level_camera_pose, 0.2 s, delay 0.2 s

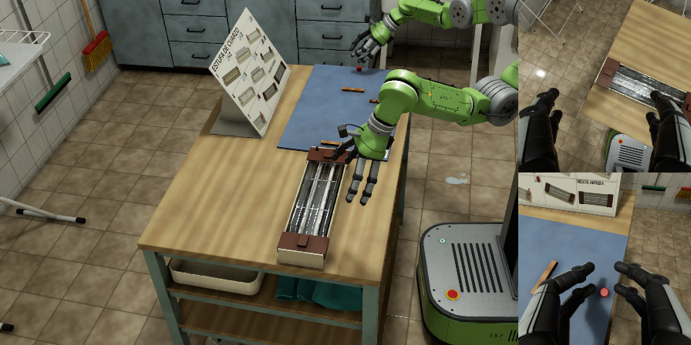R 245 1168 1976, -73 68 0, 0 1 100, 27, tips 18 -21 146, 18 22 147, -18 22 146, -18 -21 147. L 118 972 1082, -44 90 -4, -13 -1 99, 126, tips 18 74 147, 18 -74 147, -18 -74 147, -18 74 147. Base. Camera 1246, -7 65 75, 99 10 0
R561792744427568500500501600027t500500500i500500500m500500500r500500500 L530743520456590496487499599126t500500500i500500500m500500500r500500500 B500500500

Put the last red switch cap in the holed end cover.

R562793744427568500501500600027i500501500m500501500 L530743520456590496487498599126
